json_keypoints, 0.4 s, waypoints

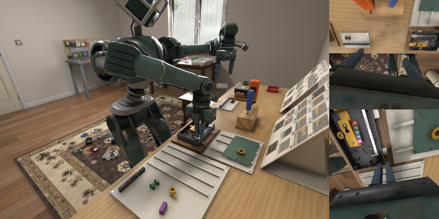R 442 -103 68, 1 0 -100, 100 0 1, 10. L 401 237 246, -1 0 -100, -22 -98 0, 110. Base. Camera 699 -649 454, -57 71 -42, 79 61 -3
{"right": {"points": [440.7, -102.9, 188.4, 426.6, -102.9, 68.3, 457.0, -102.8, 68.5]}, "left": {"points": [401.8, 236.9, 365.5, 386.5, 173.7, 245.6, 414.9, 300.5, 245.5]}, "base": [0.0, 0.0, 0.000]}

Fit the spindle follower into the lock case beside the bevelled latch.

{"right": {"points": [459.0, -205.9, 187.3, 435.1, -206.0, 67.2, 483.5, -206.0, 67.4]}, "left": {"points": [401.9, 236.7, 365.6, 386.6, 173.5, 245.5, 414.9, 300.4, 245.6]}, "base": [0.0, -0.1, 0.000]}
